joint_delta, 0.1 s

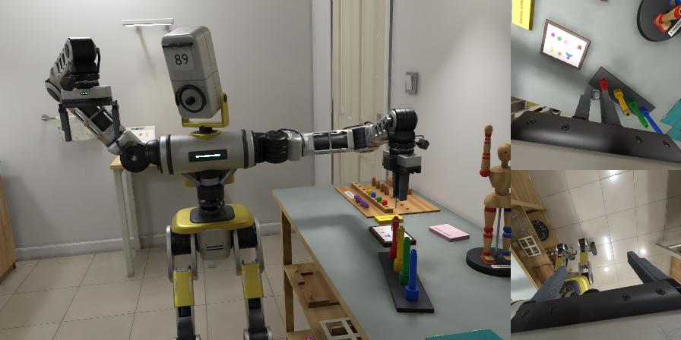R joints 8 139 27 102 -33 105 -151, 282 -289 398, 0 0 -100, 0 -100 0, 110. L joints 74 90 -54 95 -88 110 -76, 339 515 181, -1 0 -100, 99 15 -1, 18. Torso joints 332. Base. Camera 1418 -9 559, -96 11 -24, 13 99 -5

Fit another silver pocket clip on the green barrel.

R500499499502500499500500 L528387504428440530510482 T501 B500500500
